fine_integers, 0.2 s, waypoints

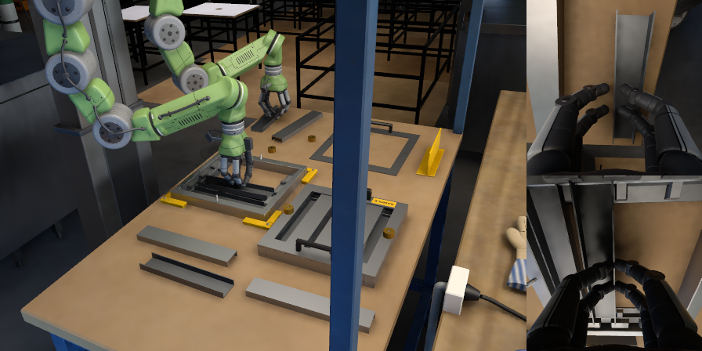R 379 -10 27, 3 -2 -100, -2 100 -2, 0, tips 18 -5 146, 18 6 146, -18 6 145, -18 -6 145. L 254 457 29, 0 0 -100, -100 -4 0, 13, tips 18 15 146, 18 -15 146, -18 -15 146, -18 14 146. Base. Camera 1030 -998 709, -44 75 -49, 88 47 -5
37940,-982,2742,-376,31084,-332,0,1842,-543,14554,1842,579,14594,-1842,556,14534,-1842,-583,14532,25421,45697,2877,22632,-21765,-19,1332,1845,1466,14597,1842,-1466,14641,-1842,-1523,14628,-1842,1427,14600,0,0,0

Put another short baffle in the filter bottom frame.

37883,-966,2287,-382,31349,-250,0,1842,1930,12950,1842,-3063,11963,-1842,-2829,12115,-1842,2840,12106,25398,45712,2092,22710,-21752,-55,1344,1845,1473,14597,1842,-1511,14641,-1842,-1531,14624,-1842,1366,14593,-12,6,0
